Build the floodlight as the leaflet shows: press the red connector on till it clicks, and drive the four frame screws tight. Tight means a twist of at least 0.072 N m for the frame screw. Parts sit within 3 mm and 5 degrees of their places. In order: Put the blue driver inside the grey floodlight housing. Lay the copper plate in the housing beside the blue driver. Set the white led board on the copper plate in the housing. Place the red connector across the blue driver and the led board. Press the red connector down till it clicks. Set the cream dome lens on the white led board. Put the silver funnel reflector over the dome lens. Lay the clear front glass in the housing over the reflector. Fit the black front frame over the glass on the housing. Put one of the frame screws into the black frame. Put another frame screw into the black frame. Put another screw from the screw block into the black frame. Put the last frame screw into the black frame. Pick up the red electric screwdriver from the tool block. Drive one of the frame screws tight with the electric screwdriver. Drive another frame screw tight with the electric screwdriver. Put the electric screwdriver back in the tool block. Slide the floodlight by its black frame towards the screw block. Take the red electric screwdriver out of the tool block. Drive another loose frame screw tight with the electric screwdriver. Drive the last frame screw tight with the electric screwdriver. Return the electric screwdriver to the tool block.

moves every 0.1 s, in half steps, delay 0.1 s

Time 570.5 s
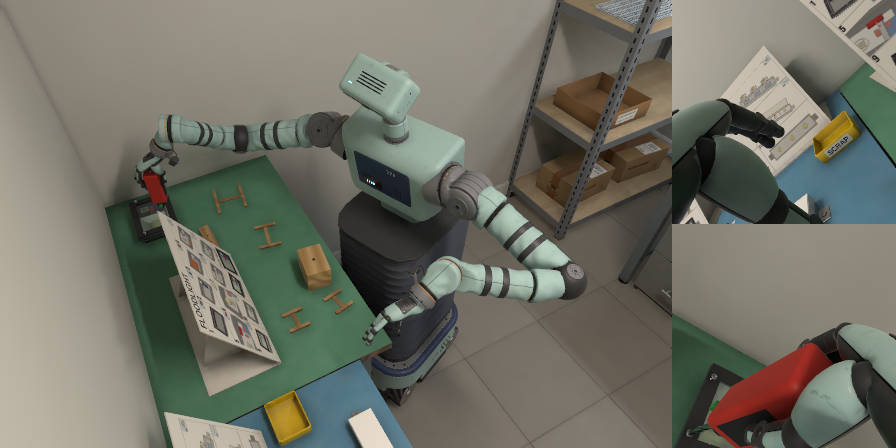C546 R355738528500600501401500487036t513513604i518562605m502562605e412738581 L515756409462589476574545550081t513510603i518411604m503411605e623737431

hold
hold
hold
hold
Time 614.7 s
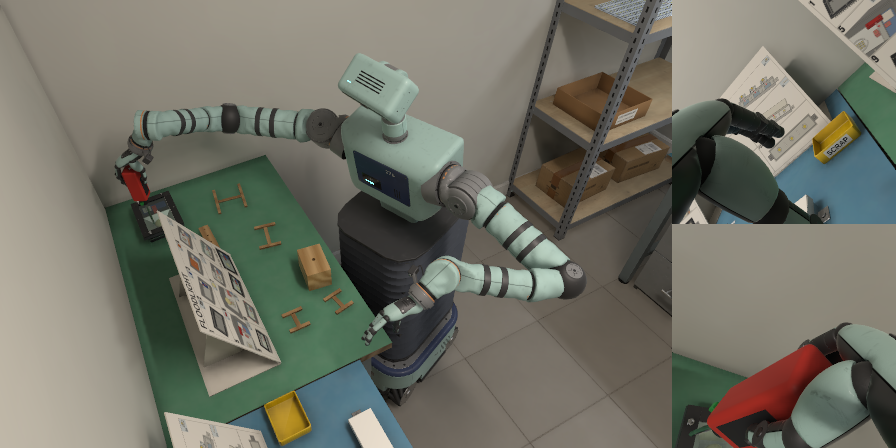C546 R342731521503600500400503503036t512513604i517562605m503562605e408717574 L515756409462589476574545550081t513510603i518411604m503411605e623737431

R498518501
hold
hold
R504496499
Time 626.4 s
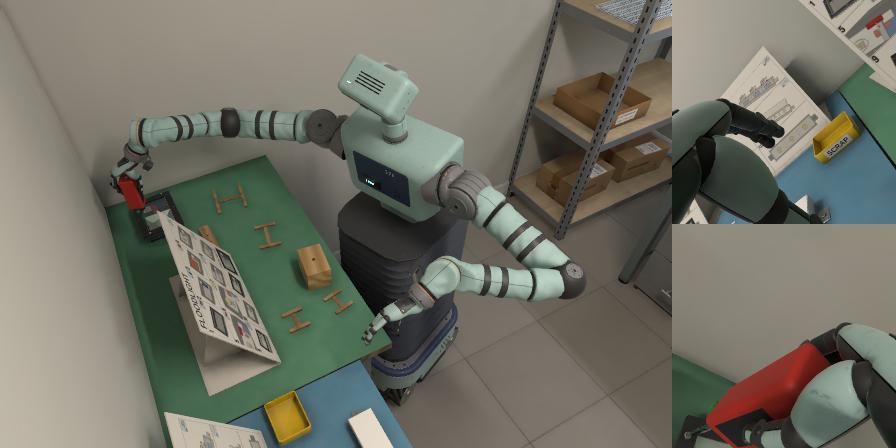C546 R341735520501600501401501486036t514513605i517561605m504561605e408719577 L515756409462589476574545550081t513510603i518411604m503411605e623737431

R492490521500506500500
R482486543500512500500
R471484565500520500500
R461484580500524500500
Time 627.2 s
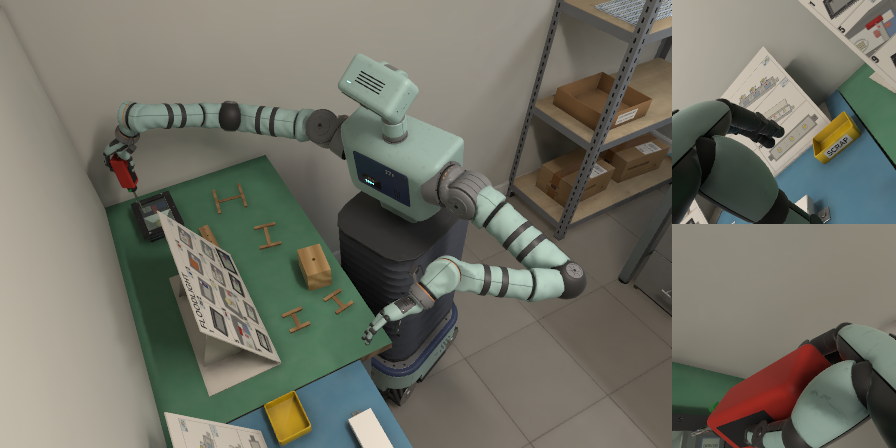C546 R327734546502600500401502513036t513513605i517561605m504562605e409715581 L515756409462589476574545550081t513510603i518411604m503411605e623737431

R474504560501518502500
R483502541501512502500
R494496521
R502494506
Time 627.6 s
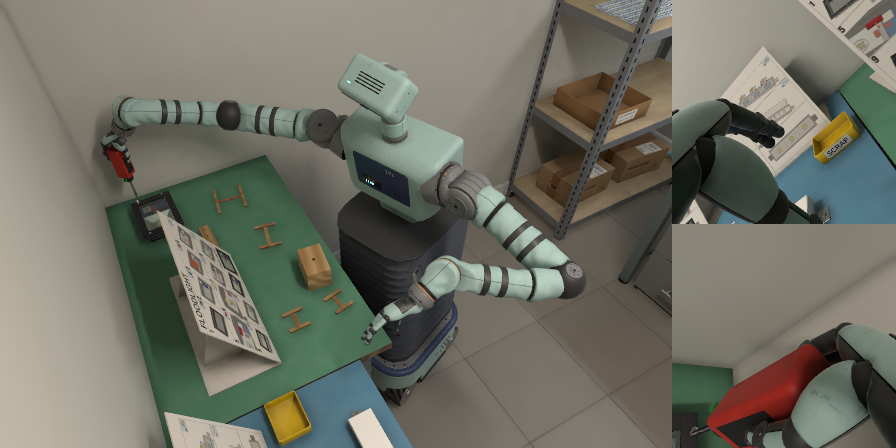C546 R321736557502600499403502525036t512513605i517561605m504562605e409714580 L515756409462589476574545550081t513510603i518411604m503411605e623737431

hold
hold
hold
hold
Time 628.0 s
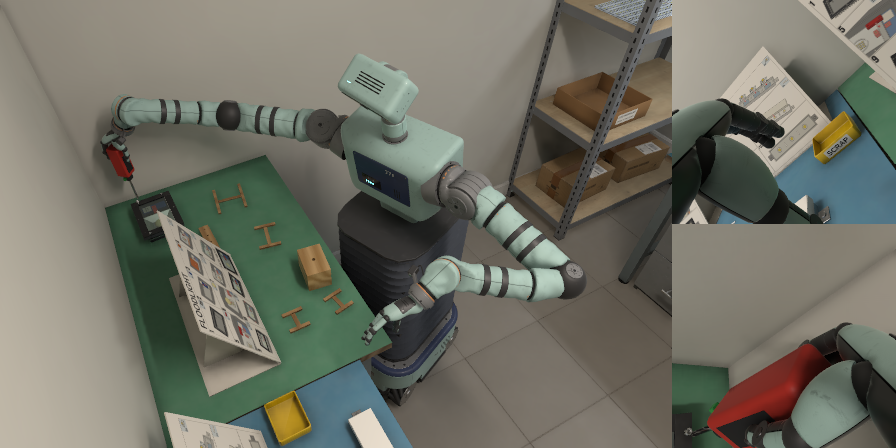C546 R321736557501600500403502525036t512513605i517561605m504562605e409714580 L515756409462589476574545550081t513510603i518411604m503411605e623737431

R502496499500502500500
R499498498498502501500
R501500498
R504500499
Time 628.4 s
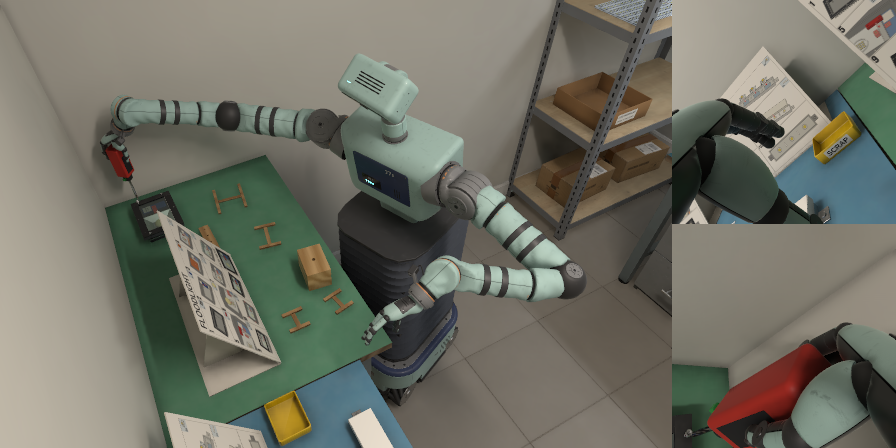C546 R321736557501600499403502526036t512513605i517561605m504562605e409714579 L515756409462589476574545550081t513510603i518411604m503411605e623737431

R504500501500502500500
R504500501
R504500499500502500500
R504500499500502500500
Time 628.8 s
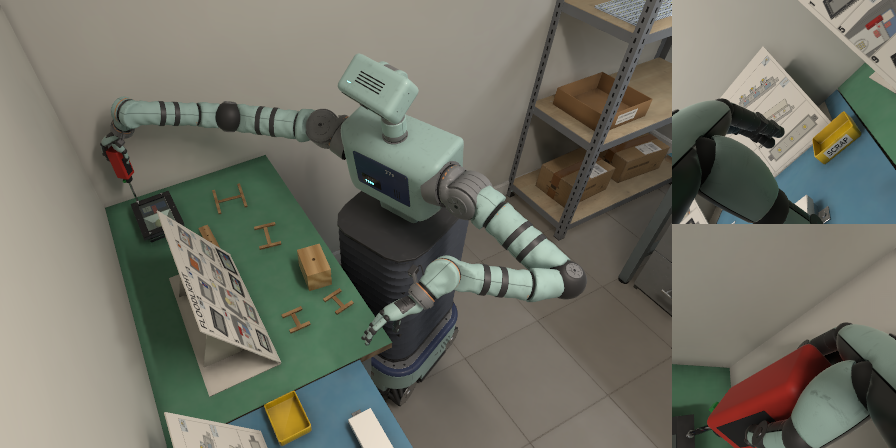C546 R321737557501600499404502527036t512513605i517561605m504562605e409715579 L515756409462589476574545550081t513510603i518411604m503411605e623737431

R502500501500502500500
hold
R502500501
hold
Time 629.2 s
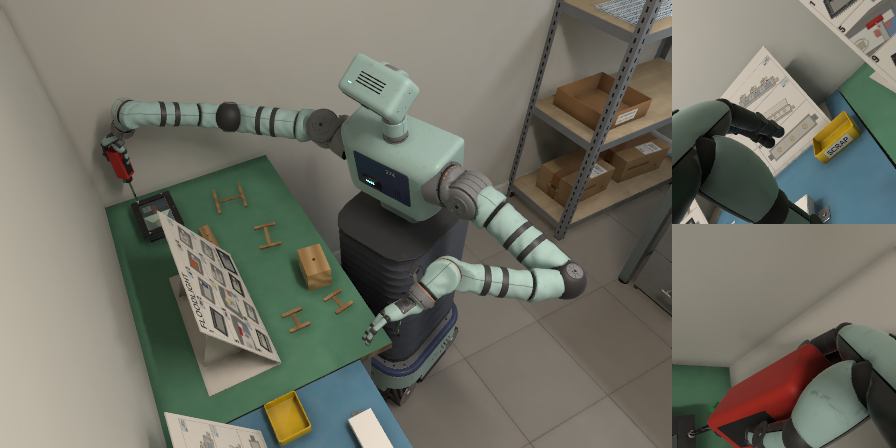C546 R321737557501600499404502528036t512513604i517561605m504562605e408715579 L515756409462589476574545550081t513510603i518411604m503411605e623737431

hold
R502504501
hold
R502506501
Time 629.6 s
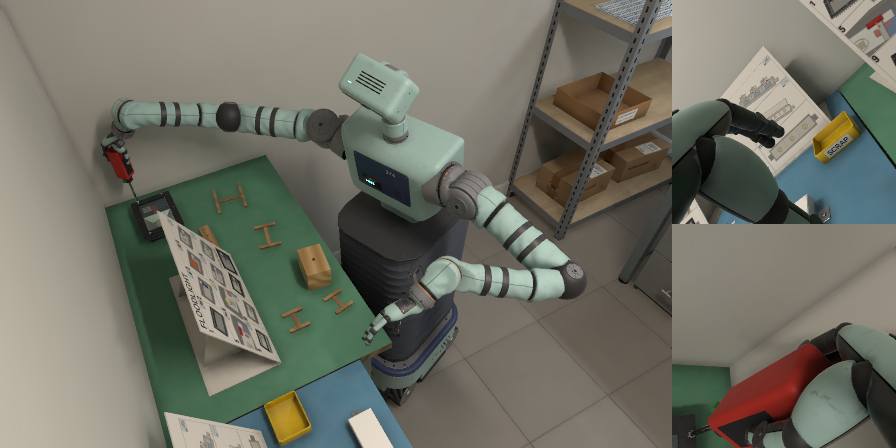C546 R321737557501600499404501528036t512513604i517561605m504562605e409715579 L515756409462589476574545550081t513510603i518411604m503411605e623737431

hold
R501506502
R501508502
R501508502499502498500
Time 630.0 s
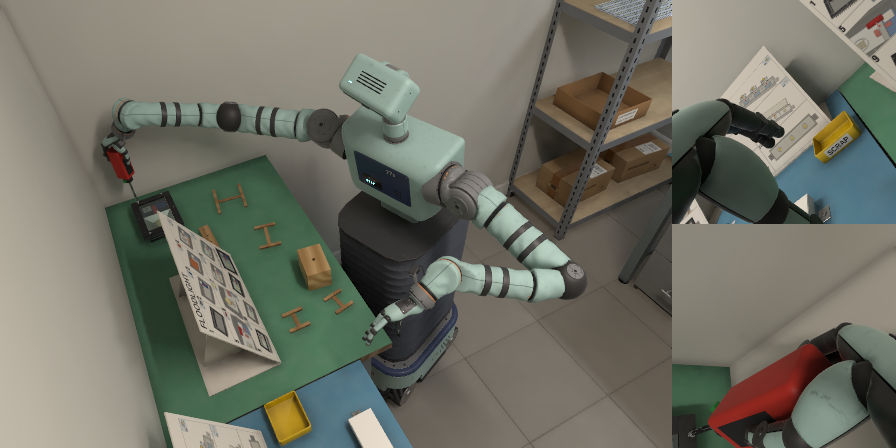C546 R321738557501600499404501528036t512513604i517561605m504562605e409715579 L515756409462589476574545550081t513510603i518411604m503411605e623737431

hold
hold
R501510502
hold
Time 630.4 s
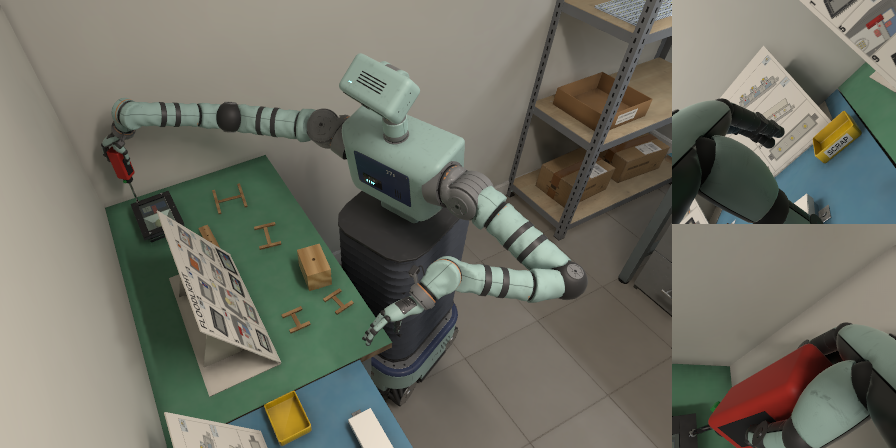C546 R321738557501600499404501529036t512513604i517561605m504562605e408715579 L515756409462589476574545550081t513510603i518411604m503411605e623737431

hold
R499508502
hold
hold
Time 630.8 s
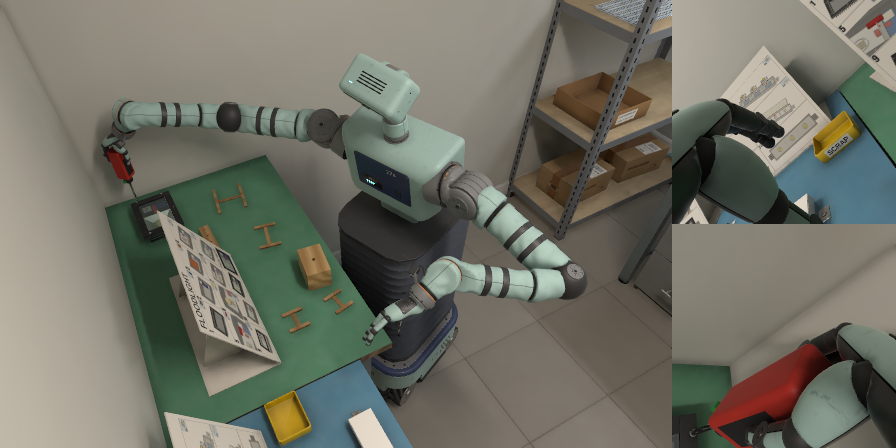C546 R321738557501600499404501529036t512513604i517561605m504562605e408715579 L515756409462589476574545550081t513510603i518411604m503411605e623737431

R501510502
hold
hold
hold
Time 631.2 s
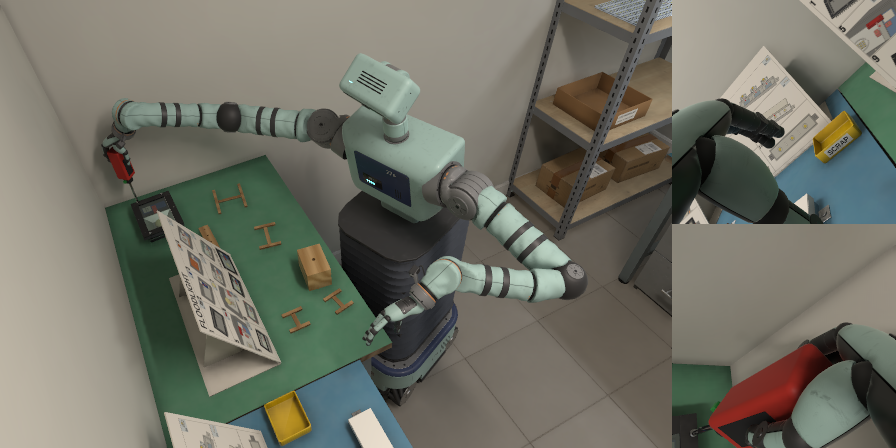C546 R321738557501600499404501529036t512513604i517561605m504562605e408715579 L515756409462589476574545550081t513510603i518411604m503411605e623737431

R499508502500502500500t504529492i500483495m499490497
R499510502
R501510504
hold
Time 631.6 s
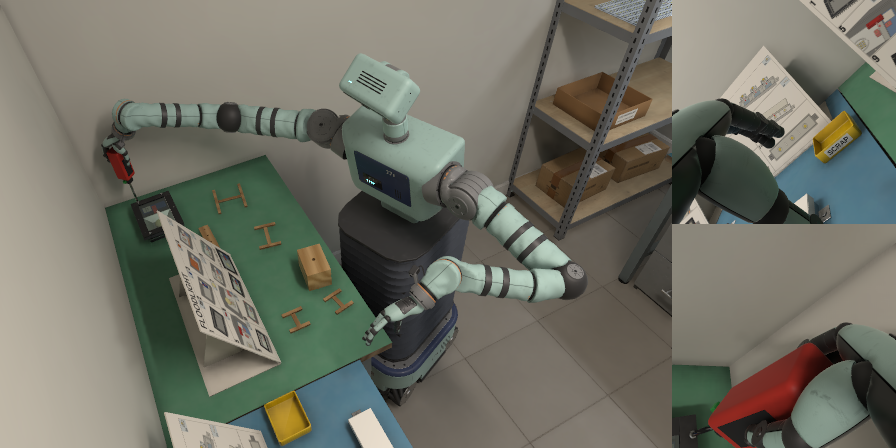C546 R321738557501600499405501530036t513513605i518561605m503562604e408715579 L515756409462589476574545550081t513510603i518411604m503411605e623737431

hold
R499510502
hold
hold
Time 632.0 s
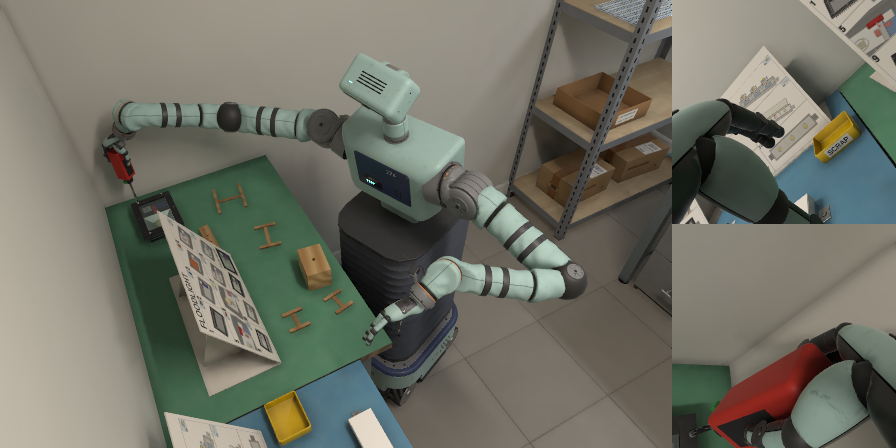C546 R321738557501600499405501530036t513513605i518561605m503562604e409716579 L515756409462589476574545550081t513510603i518411604m503411605e623737431

hold
hold
hold
R501506502
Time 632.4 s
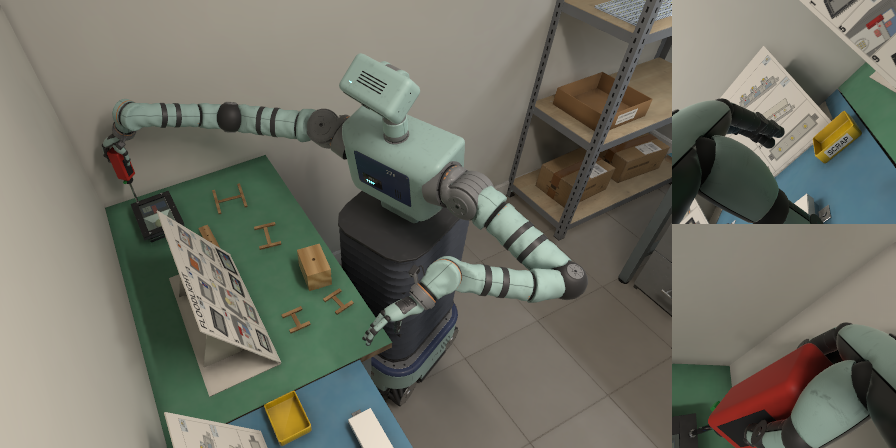C546 R321738557501600499405501530036t513513605i518561605m503562604e409716579 L515756409462589476574545550081t513510603i518411604m503411605e623737431

hold
R499504502499502498500
Rt501529492m501491498
hold
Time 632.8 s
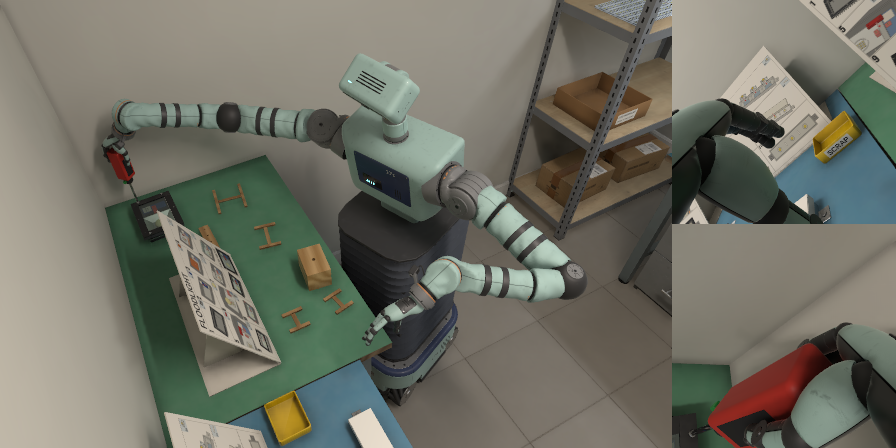C546 R321739557501600499405502530036t513513605i518561605m503562605e408715579 L515756409462589476574545550081t513510603i518411604m503411605e623737431

R502504501
R502504501
hold
Rt506529492i499483496m500489497
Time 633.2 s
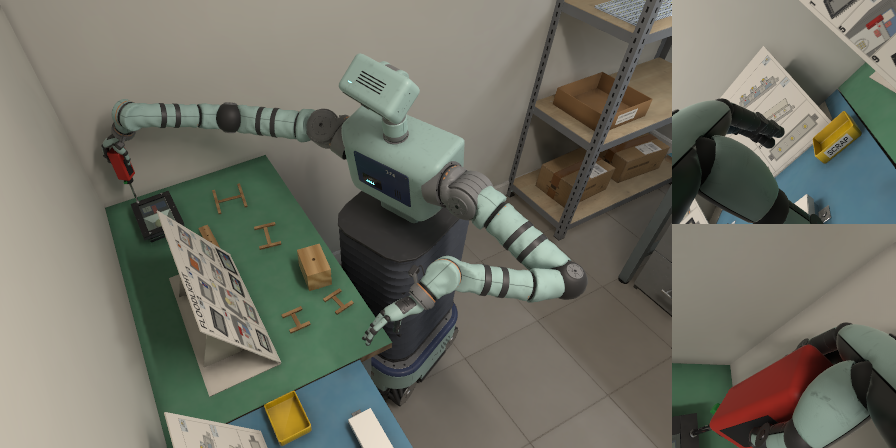C546 R321739557501600499405502530036t509513604i519561605m504563605e408716579 L515756409462589476574545550081t513510603i518411604m503411605e623737431

hold
R501496502500500500500t510528493m499487497
hold
Rt514528492m499486496
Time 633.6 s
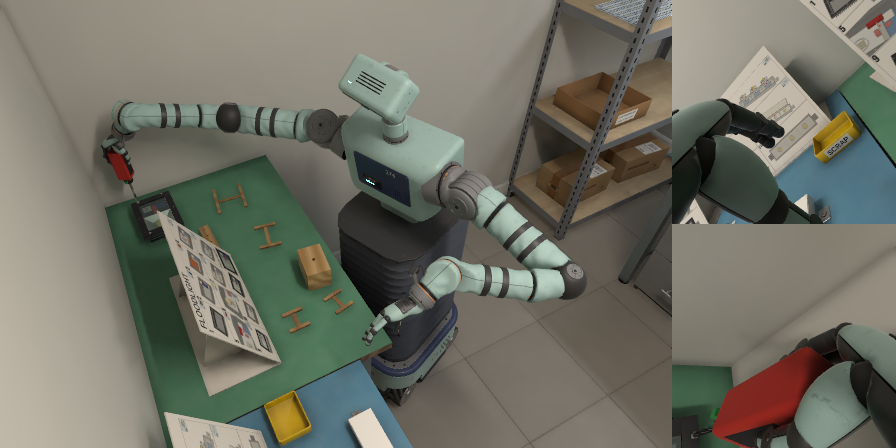C546 R321739556501600498404501529036t505514604i519560605m505564605e408716579 L515756409462589476574545550081t513510603i518411604m503411605e623737431

hold
Rt516529492
hold
hold
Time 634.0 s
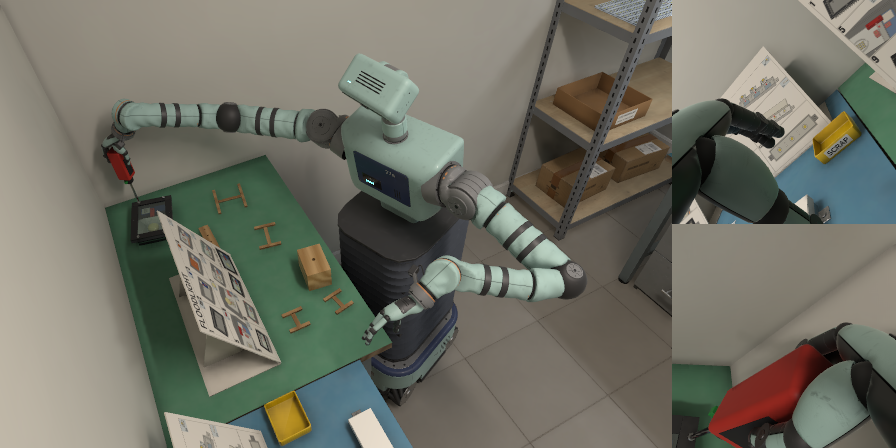C546 R321739557501600498404502529036t511513604i519561606m504563605e409715579 L515756409462589476574545550081t513510603i518411604m503411605e623737431

Rm499489496
hold
hold
R502498501500490500500
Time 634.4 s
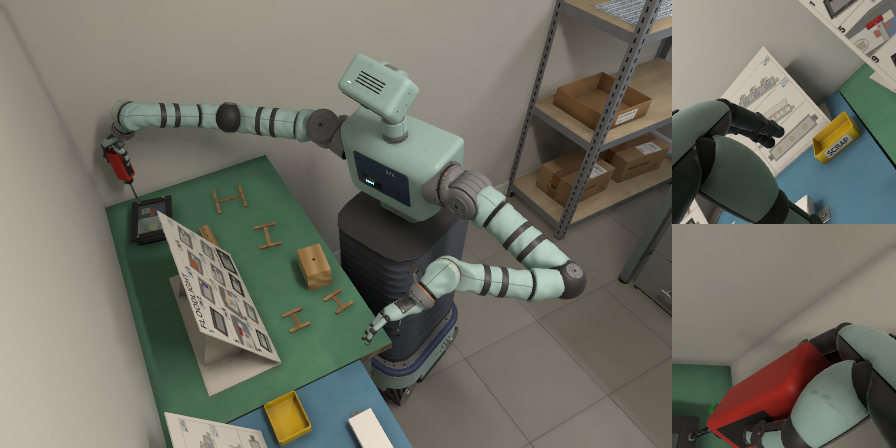C546 R321739557501600498404502529036t514513605i519561606m503562605e408715579 L515756409462589476574545550081t513510603i518411604m503411605e623737431

R502498501500474500500
R502496501500474500500t505530491m500491497
R502496501500482500500
R502496501500486500500
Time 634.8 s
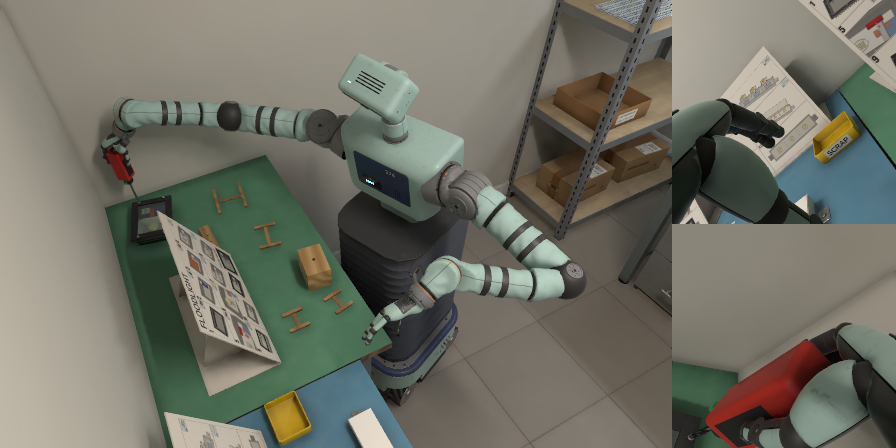C546 R321739557502600499401502513036t516513604i518561606m503561605e409716581 L515756409462589476574545550081t513510603i518411604m503411605e623737431

R502494501501488502500t503529492i499482495
R502492501499490502500
R504492501498492501500
R504490501500494500500t500529492
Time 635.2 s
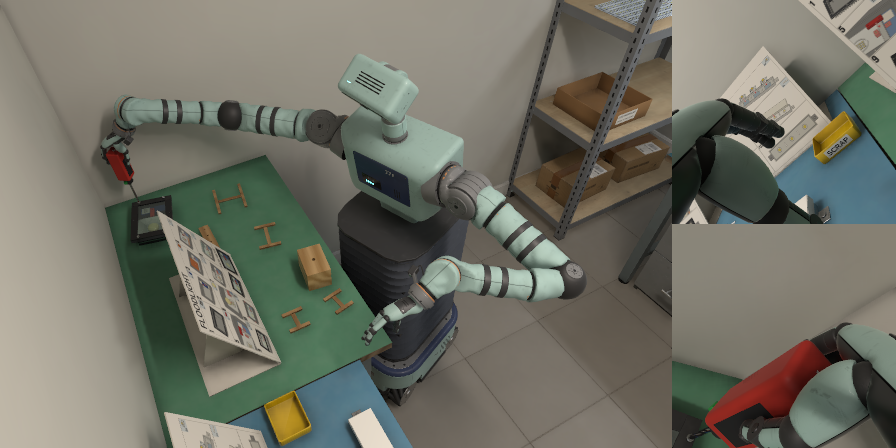C546 R320738557502600499400502503036t517513604i518562606m503561605e409716583 L515756409462589476574545550081t513510603i518411604m503411605e623737431

R504486501500494500500
R504484499
R504482499
R504486501t499529492m501491498
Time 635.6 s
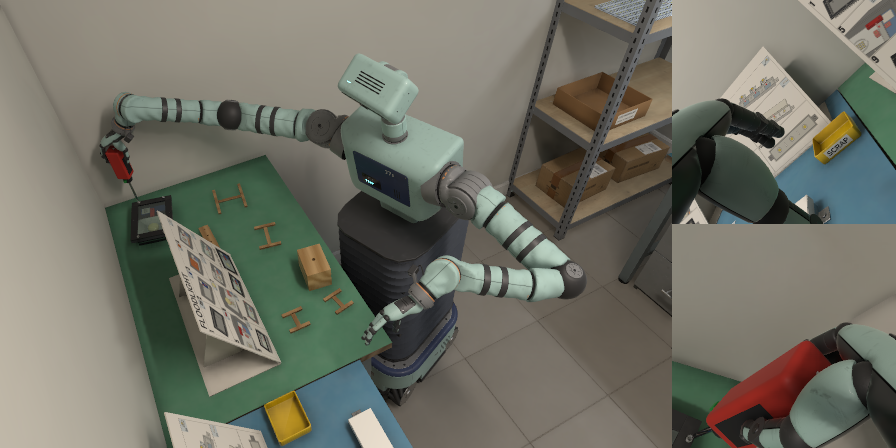C546 R320736557502600499400502501036t516513604i518562606m503561605e409715582 L515756409462589476574545550081t513510603i518411604m503411605e623737431

hold
hold
R522488483
R544484464501502502500
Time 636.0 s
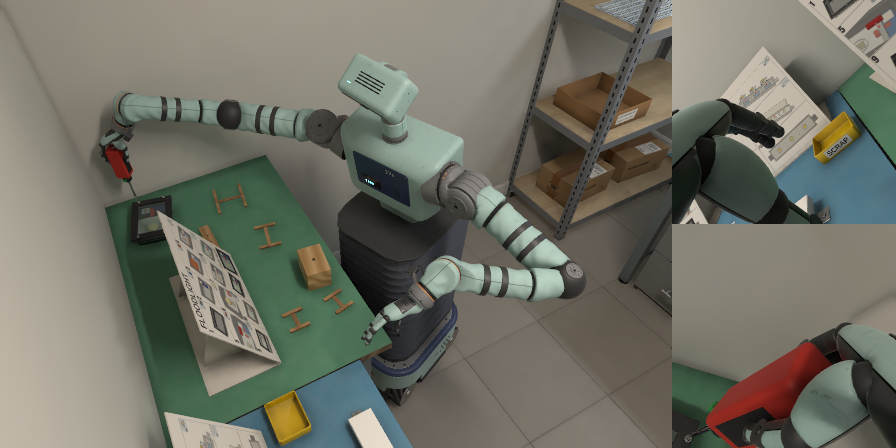C546 R321736556502600499400502501036t514513604i518562606m503562605e409715582 L515756409462589476574545550081t513510603i518411604m503411605e623737431

R562480448501504502500
R573476438
R583478436
R587478436502498499500
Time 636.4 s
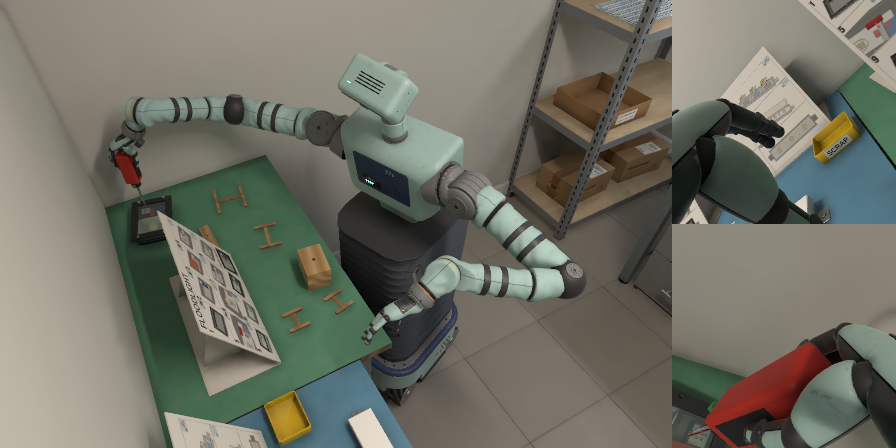C546 R334733544500600499400500503036t514513604i518562606m503562605e411714589 L515756409462589476574545550081t513510603i518411604m503411605e623737431

R592478439502492499500
R595480442499488498500
R597482448499484498500
R599482454499478498500t500529492m501490496
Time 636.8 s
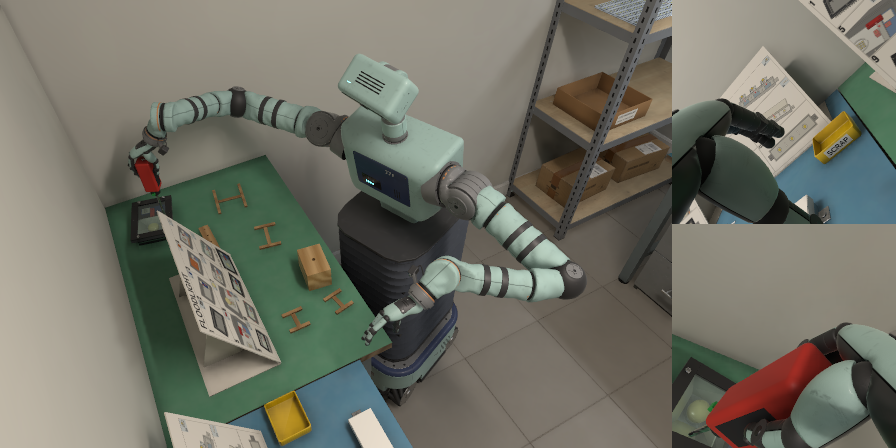C546 R354729531499600500400499496036t514513604i518562606m503562605e413711593 L515756409462589476574545550081t513510603i518411604m503411605e623737431

R603484461499472498500
R605486467499468498500
R600488472499464496500
R596490480499462496500
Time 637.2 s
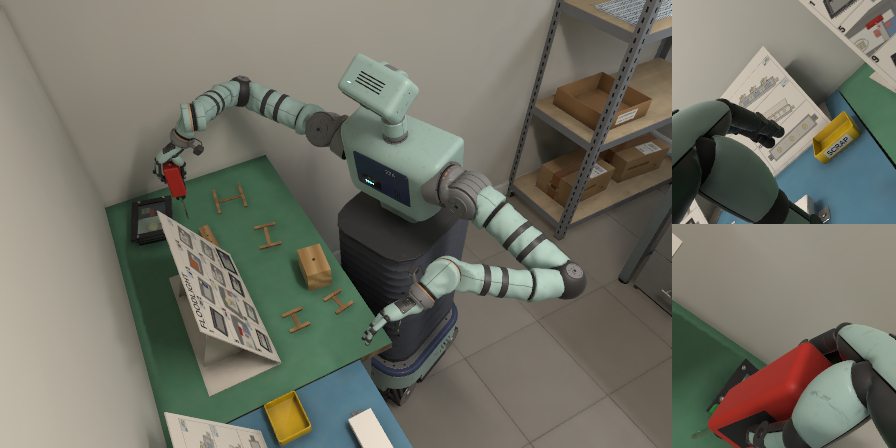C546 R377727522499600501403499474036t512513604i519562606m504563605e417704598 L515756409462589476574545550081t513510603i518411604m503411605e623737431

R593492483499462498500e524468524
R591492483499462498500e508500514
R591492483499462498500t504528492e495526504
R589494484499462498500e494522502
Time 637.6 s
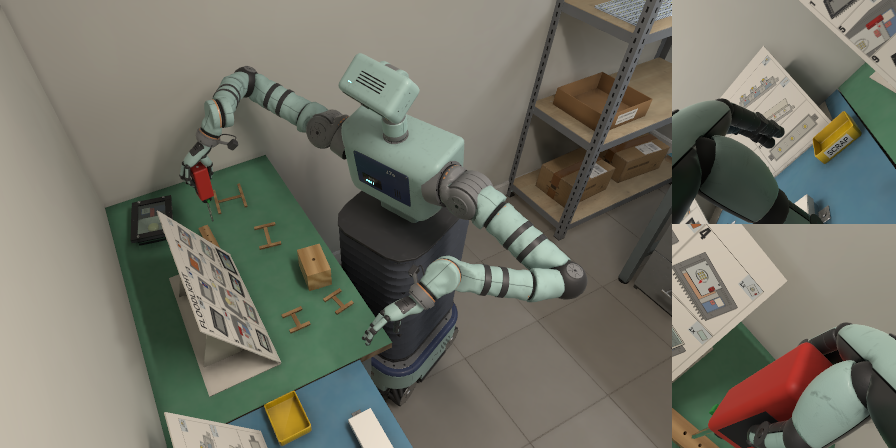C546 R397726517499600501415500448036t511513604i519562606m504563605e421699602 L515756409462589476574545550081t513510603i518411604m503411605e623737431

R586494481499462498500
R585494479499462498500
R583494477499462498500e497488489
R582496475499462498500e488498481
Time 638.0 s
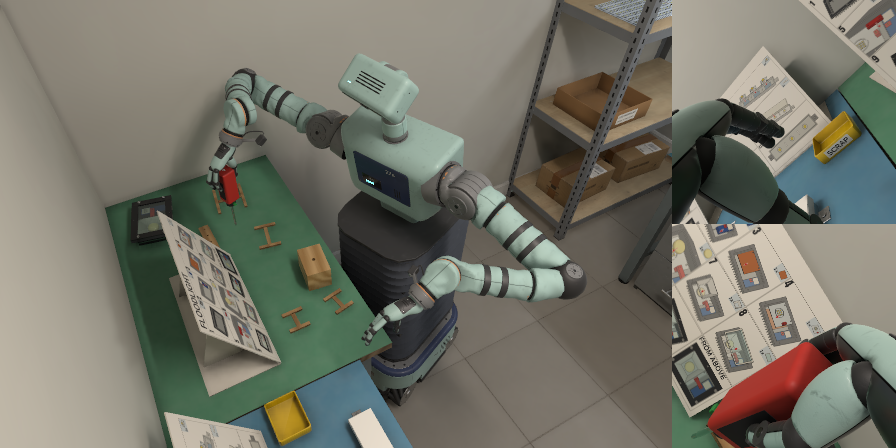C546 R416726513499600501433500425036t512513604i519562606m504563605e420700602 L515756409462589476574545550081t513510603i518411604m503411605e623737431

R579496472499460498500e475516464
R577498471501460498500e464530448
R576498469501462498500e459536433
R575500465499462498500
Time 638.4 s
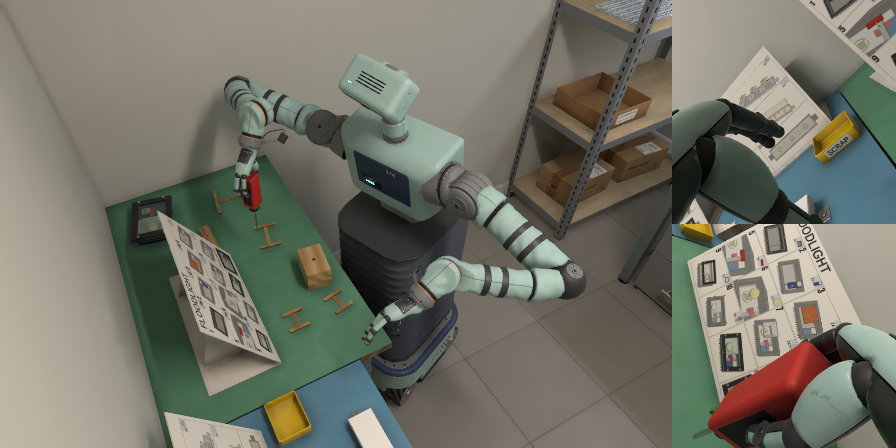C546 R433727506499600501458501409036t512513604i519562606m504563605e416702595 L515756409462589476574545550081t513510603i518411604m503411605e623737431

R573500464499462498500t504529492
R573500464499462498500
R570500462499462498500
R568502461499462498500e484532405
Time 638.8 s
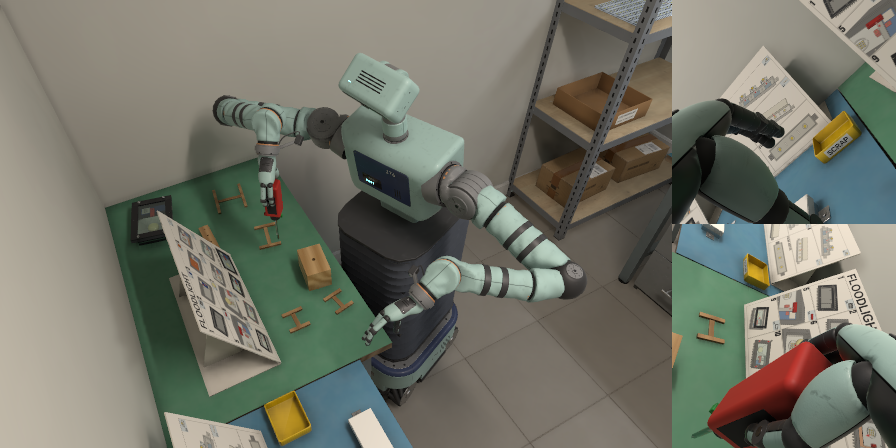C546 R448728498500600501485501401036t513513604i519562606m504562605e409708578 L515756409462589476574545550081t513510603i518411604m503411605e623737431

R570502460499462498500
R568502461500462500500
R563500465500464500500
R557500468499468498500
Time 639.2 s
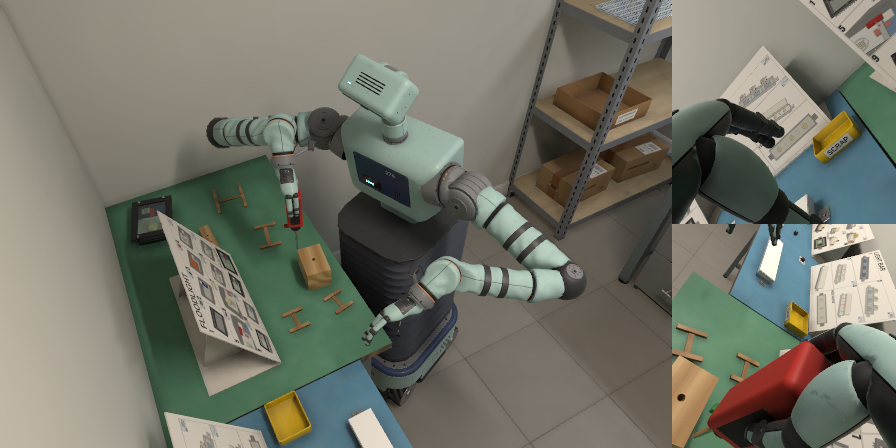C546 R463729489499600502514502401036t513513604i519562606m504562605e407713557 L515756409462589476574545550081t513510603i518411604m503411605e623737431

R545498476499476498500
R531498485499484498500e510520457
R517498493498490499500e506518477
Re501508496
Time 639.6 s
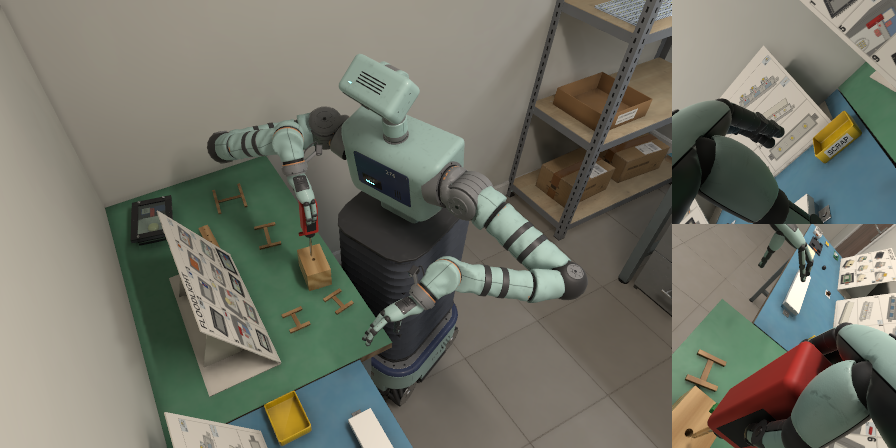C546 R472730484500600502530502405036t513513604i519562606m504562605e409716543 L515756409462589476574545550081t513510603i518411604m503411605e623737431

hold
hold
hold
hold
R499496504
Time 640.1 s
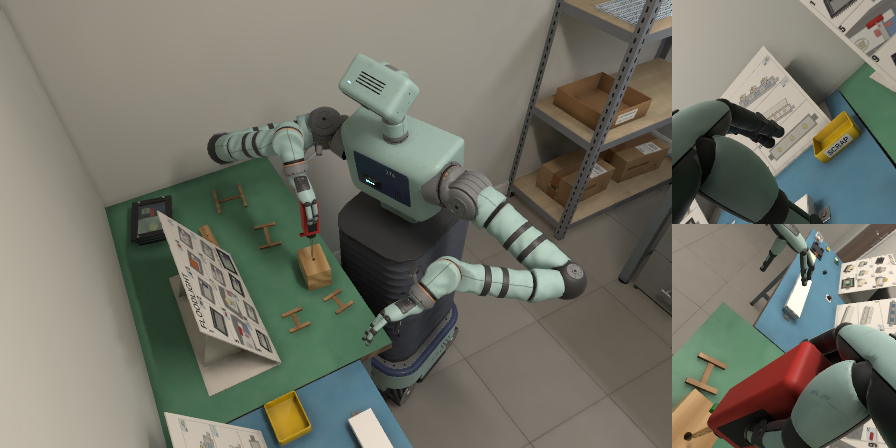C546 R472730484500600501531501405036t513513604i519562606m504562605e409717542 L515756409462589476574545550081t513510603i518411604m503411605e623737431

R497496505
hold
hold
hold
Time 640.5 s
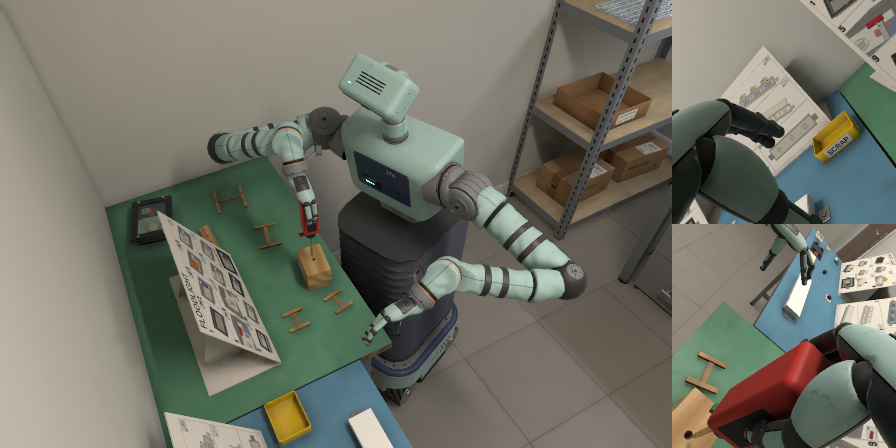C546 R471730484500600501531501405036t513513604i519562606m504562605e409717543 L515756409462589476574545550081t513510603i518411604m503411605e623737431

R500500500501500498500
R500504500501500496500
R499506502
R499508504499498498500
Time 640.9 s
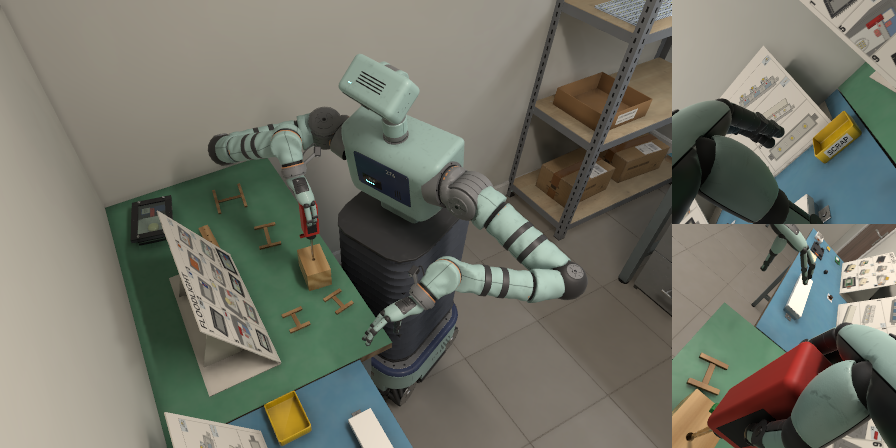C546 R471731483502600502531501405036t513513604i519562606m504562605e409719543 L515756409462589476574545550081t513510603i518411604m503411605e623737431

R501510504
R501512502
R501518502
R501528502e502534501
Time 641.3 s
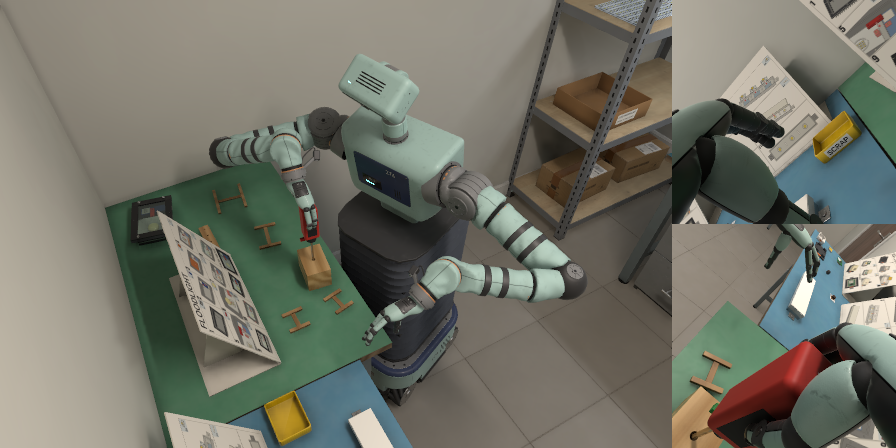C546 R471735484502600502532501405036t513513604i519562606m504562605e409722544 L515756409462589476574545550081t513510603i518411604m503411605e623737431

R501538502e505544503
R501540504e506542507
R501532504
R501522504
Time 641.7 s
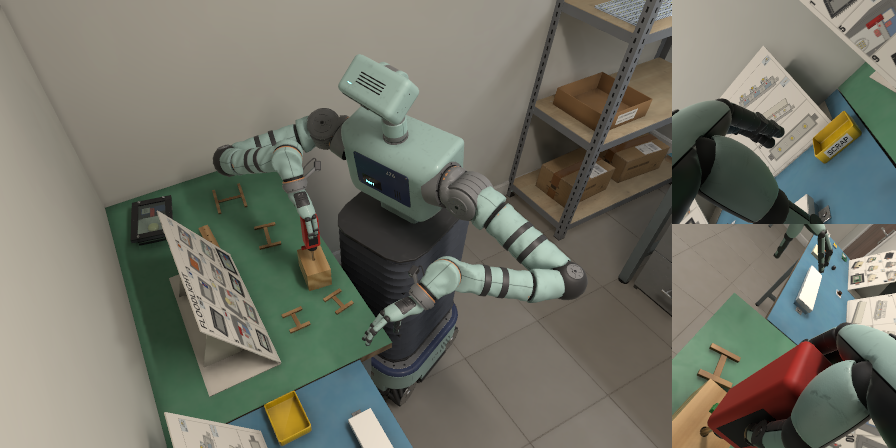C546 R471744484503600502532501405036t513513604i519562606m504562605e410731545 L515756409462589476574545550081t513510603i518411604m503411605e623737431

R501514504
R501510502
R501504502
R501500502t503522495i499486497m499492498
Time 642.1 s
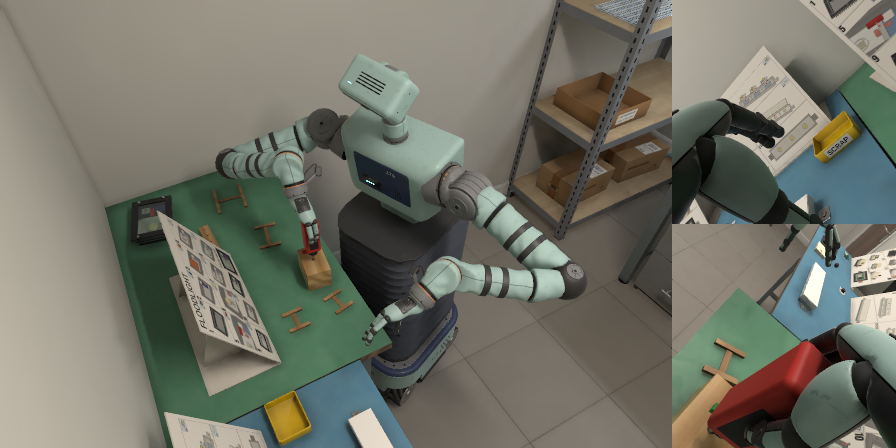C546 R471748484503600502532501405036t513513604i519562606m504562605e410735547 L515756409462589476574545550081t513510603i518411604m503411605e623737431

Rt501508499i499495499m500497499
Rt500499500i500501500m500501500
Rt499499500i500501500
Rt499499500i500502500m500502500
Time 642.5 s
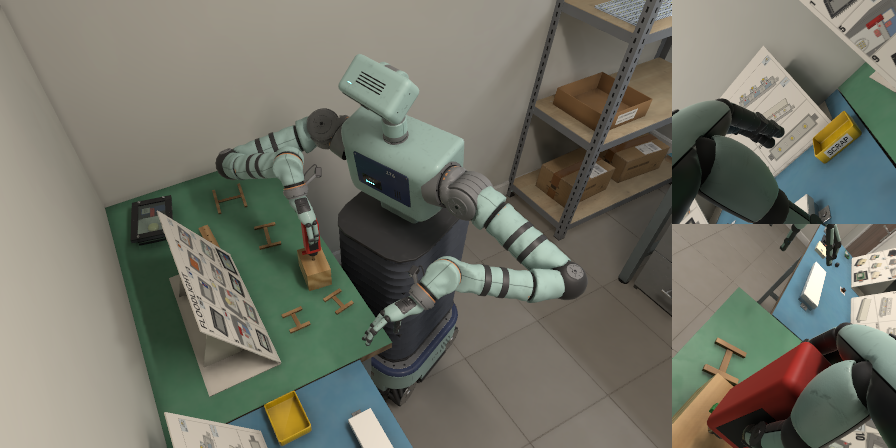C546 R471748484502600502532501405040t514511605i518563606m504563605e410735547 L515756409462589476574545550081t513510603i518411604m503411605e623737431

Rt500499500i500502500m500503500
Rt500496500i500506500m500506500
Rt500492499i500510499m500510500
Rt499493500
Rt499496500
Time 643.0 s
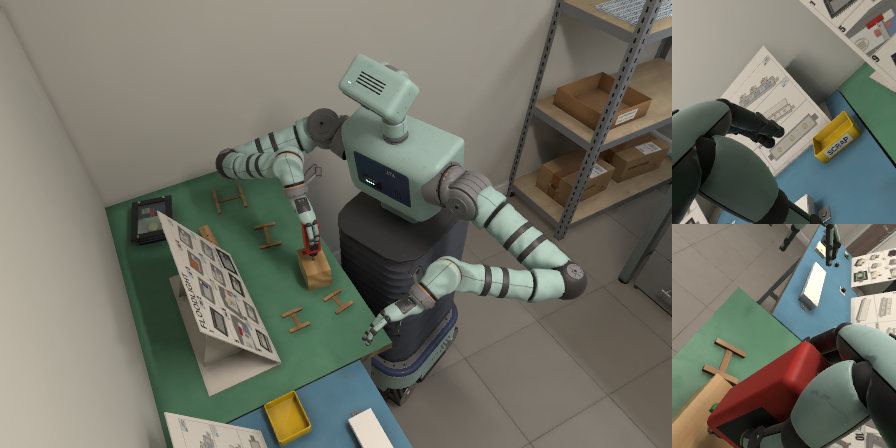C546 R471748484502600502532501405050t513507604i518570606m504570605e410735547 L515756409462589476574545550081t513510603i518411604m503411605e623737431

Rt500499500
Rt500501500
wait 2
R501474502
R501448502
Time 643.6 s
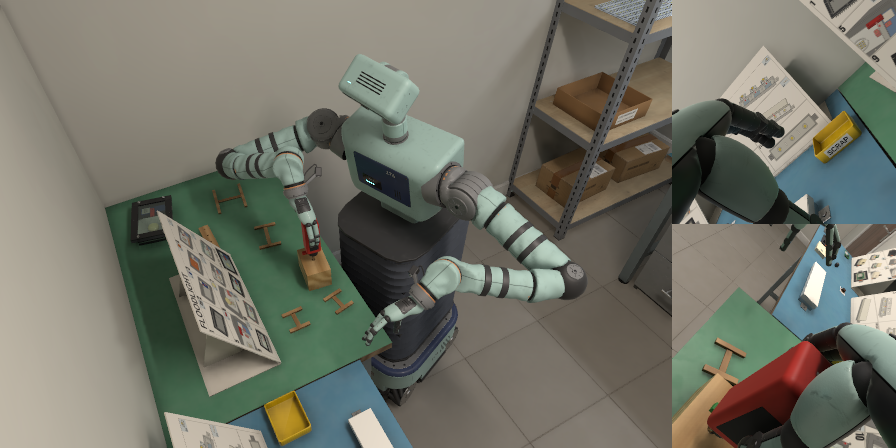C546 R471748484503600502532501405058t513504604i518575605m504575605e410733546 L515756409462589476574545550081t513510603i518411604m503411605e623737431

R501432504e495444485
R499426504e498442486
R491426505500504500500e495440497
R479428506500506500500e495444510
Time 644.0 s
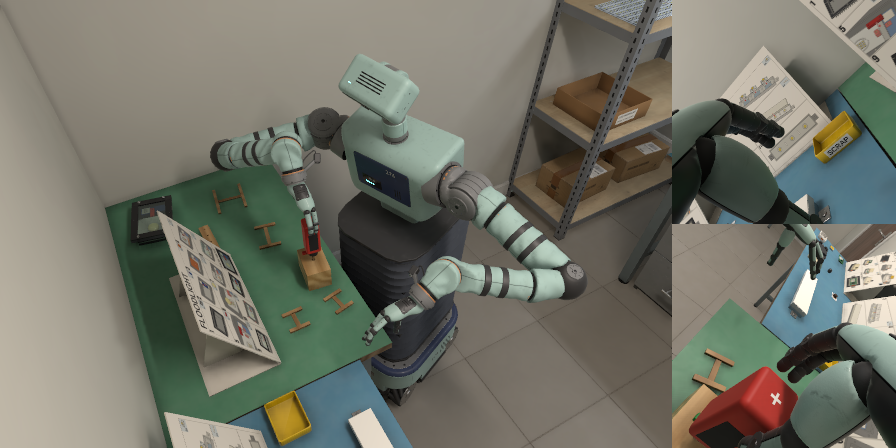C546 R471735484502600502532501405058t513504604i518575605m504575605e409723544 L515756409462589476574545550081t513510603i518411604m503411605e623737431

R459436510499510502500e494454529
R444444515497516503500e496462543
R448456514499514502500e495476539
R464470511499510502500
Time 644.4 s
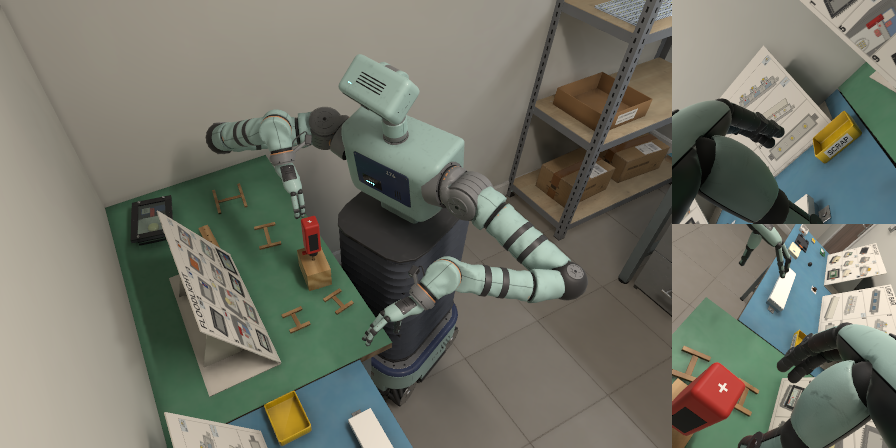C546 R463721485501600501524500403058t513504604i518575605m504575605e407712550 L515756409462589476574545550081t513510603i518411604m503411605e623737431

R483484505
hold
R501496502
hold
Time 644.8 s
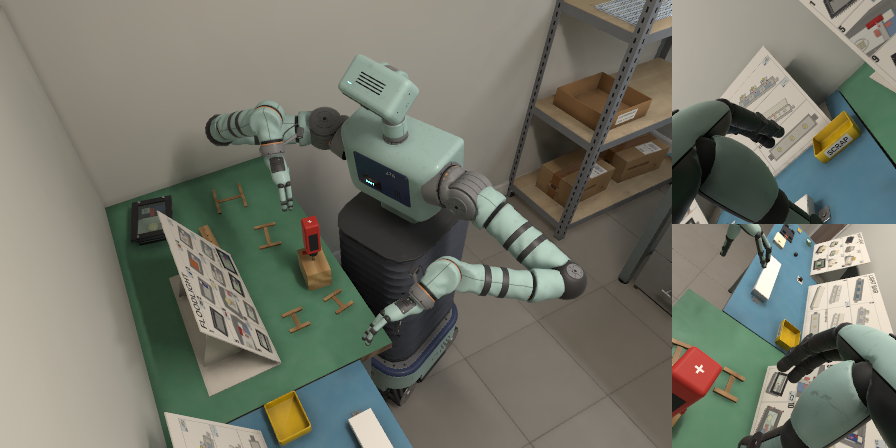C546 R458717486500600500520500402058t513504604i518575605m504575605e407710554 L515756409462589476574545550081t513510603i518411604m503411605e623737431

hold
hold
hold
R501498502
